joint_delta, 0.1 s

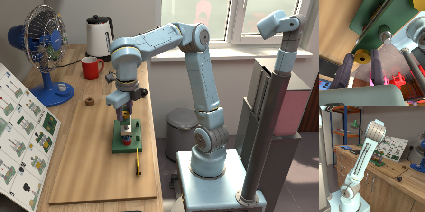R joints 61 19 105 96 -53 108 -132, 389 132 155, 0 0 -100, -62 -79 0, 37. Torso joints 325. Base. Camera 358 889 664, -8 -84 -54, -100 8 1

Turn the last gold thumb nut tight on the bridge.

R457540501493450524339500 B500500500
